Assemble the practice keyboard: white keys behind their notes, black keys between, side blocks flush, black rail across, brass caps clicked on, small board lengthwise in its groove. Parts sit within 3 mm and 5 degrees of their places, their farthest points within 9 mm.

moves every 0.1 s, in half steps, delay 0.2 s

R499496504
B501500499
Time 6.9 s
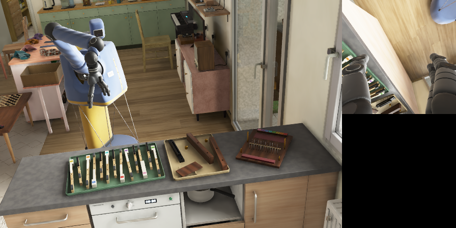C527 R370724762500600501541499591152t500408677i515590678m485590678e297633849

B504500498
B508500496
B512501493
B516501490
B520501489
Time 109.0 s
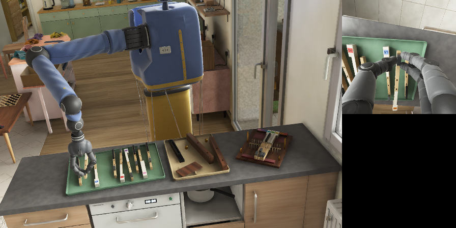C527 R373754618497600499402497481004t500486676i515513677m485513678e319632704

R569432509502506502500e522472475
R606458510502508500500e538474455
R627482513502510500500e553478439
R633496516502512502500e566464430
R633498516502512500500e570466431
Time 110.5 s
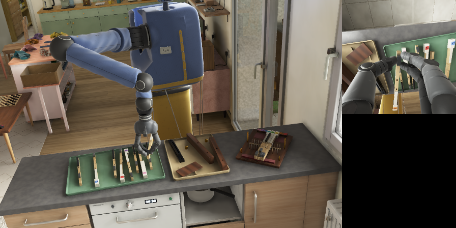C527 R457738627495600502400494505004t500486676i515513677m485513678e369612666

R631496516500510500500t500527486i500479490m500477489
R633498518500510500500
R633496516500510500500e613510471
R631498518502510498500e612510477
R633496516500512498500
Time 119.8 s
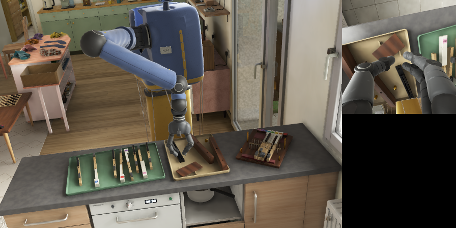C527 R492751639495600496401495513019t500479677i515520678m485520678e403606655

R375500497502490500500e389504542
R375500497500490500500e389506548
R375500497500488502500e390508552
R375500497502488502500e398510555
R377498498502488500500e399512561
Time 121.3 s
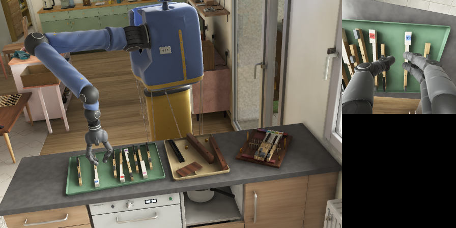C527 R387753635497600499402497481019t500479677i515520678m485520678e322615704

R409518498500492502500e461570551
R439536500500494502500e480554526
R472544500e495536503
R492536501e501522496
R502522500e501516496
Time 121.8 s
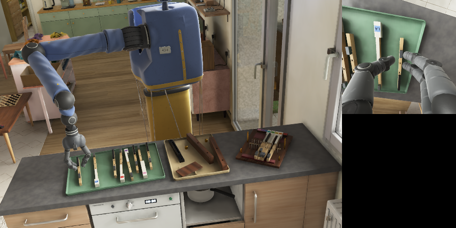C527 R361758634498600499404497473019t500479677i515520678m485520678e309633720

R504512503e500514498
R501506504
hold
hold
hold
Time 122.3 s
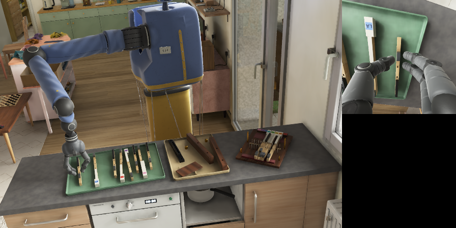C527 R359765634497600499404497473019t500479677i515520678m485520678e309637720

hold
hold
R506496503
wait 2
R502498502
hold
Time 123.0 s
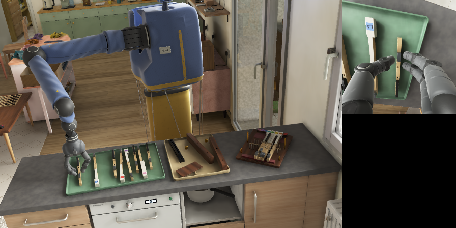C527 R360765634497600499404497473019t500479677i515520678m485520678e309636720

hold
R502506502
R499518504500498500500
R499526504
R502524502
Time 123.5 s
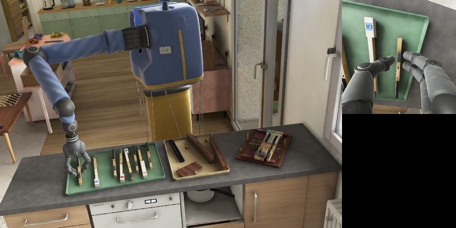C527 R360766634497600499404497473019t500479677i515520678m485520678e309637719

R502514502
hold
hold
Rt500505500i500494500m500495500
hold
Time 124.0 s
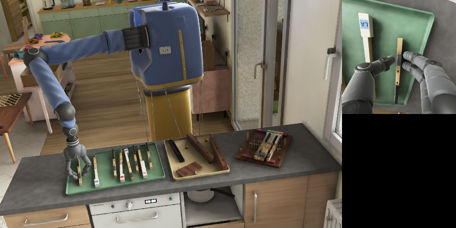C527 R360771634497600499404497472019t500479677i515520678m485520678e310638718

Rt500505500i500494500m500495500
Rt500505500i500494500m500494500
Rt500501500i500499500m500494500
Rt500502499i500497499m500498499
R502498502t500513494i500489495m500491495
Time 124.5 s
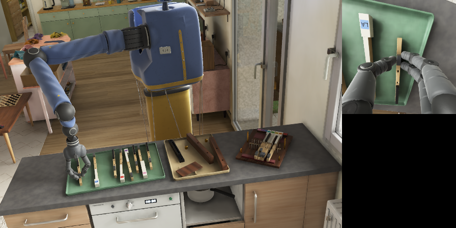C527 R360771634497600499404497472008t500484677i515514679m485514679e310638718

Rt500524488i500481491m500483492
R502494502t500530484i500477488m500478489
R502482502t500528485i500477489
R502466502
R501450504
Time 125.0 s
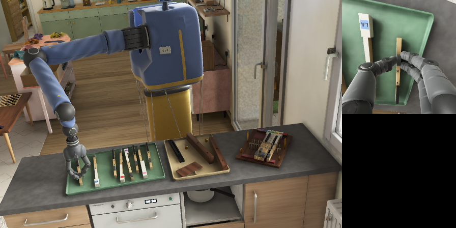C527 R360771634497600499404497472004t500486676i515512678m485513678e310638718

R501442504
R502446502
R502460502
R502480502
hold
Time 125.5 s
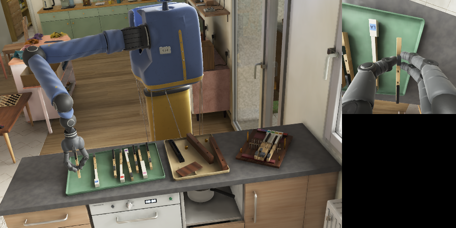C527 R360759634497600498404497472004t500486676i515512678m485513678e308637722

hold
R502496502
hold
R502486502
R502472502
R504454503
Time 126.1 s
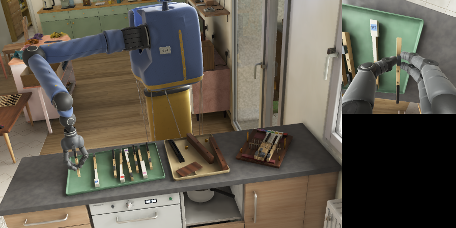C527 R360757634497600499404497472004t500486676i515512678m485513678e308636722

R503438504
R522428505502502500500
R550424505502504500500
R586444508502508502500
R614474509500510502500e534476442
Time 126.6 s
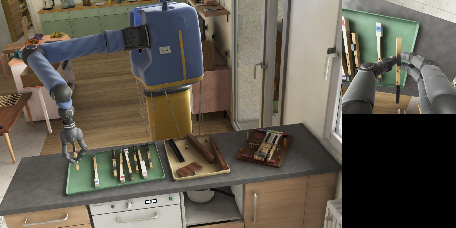C527 R361745634497600499404497472004t500486676i515512678m485513678e307635724

R628492511500512500500e546474430
R627498513502512500500e548474428
R629498513502512498500e555480425
R629496513500512498500e561474425
R629496513500512498500e573458421
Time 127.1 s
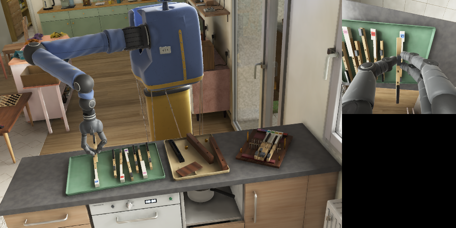C527 R389738636496600499402495481004t500486676i515512678m485513678e316628709

R627496513500512498500e575464423
R628496511500512500500e577480424
R627496513502512500500e583490424
R627496513502512498500e588488429
R628496511500512498500e590488433
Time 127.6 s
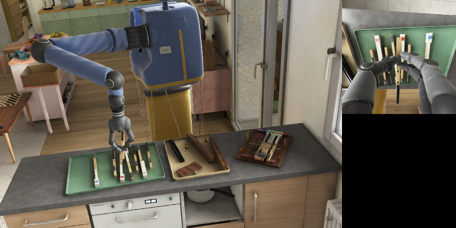C527 R424738639495600499400495493004t500486676i515512678m485513678e337619687

R625496513500512498500e595496436
R627496513500512500500e597498438
R627496513500512500500e607498442
R627498513500510498500e608502448
R628496511500510498500e607502454
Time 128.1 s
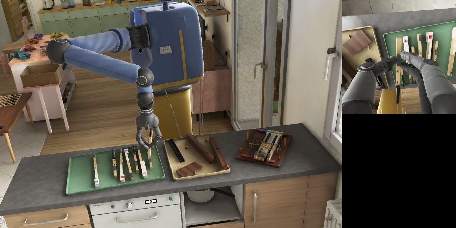C527 R457738641495600500400495504004t500486676i515512678m485513678e364616667

R628496511500512498500e611504458
R625496513500512500500e612508463
R627498513500512500500e615512467
R626496511498512498500e612512475
R623496513498512498500e616502481
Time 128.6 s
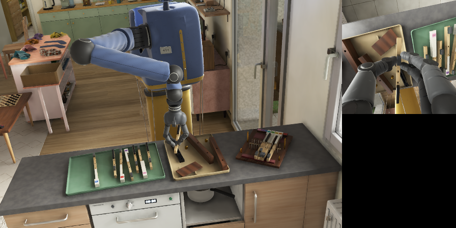C527 R492738644495600501401494515004t500486676i515512678m485513678e396615655

R621496512500512500500e622476490
R621496512500510500500e622478496
R621496512500510498500e613498499
R625496513500512498500
R626498511498512500500
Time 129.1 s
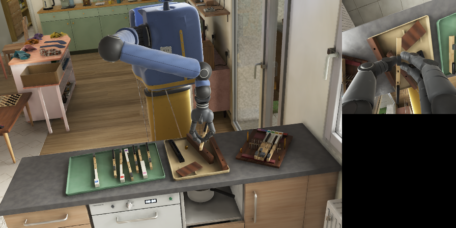C527 R524738646494600502403494525004t500486676i515512678m485513678e429612651

R626498511498512500500
R625498513498512498500e622494523
R623496513500512498500e623482531
R624494511498510500500e620496534
R622498510498510500500e618518536
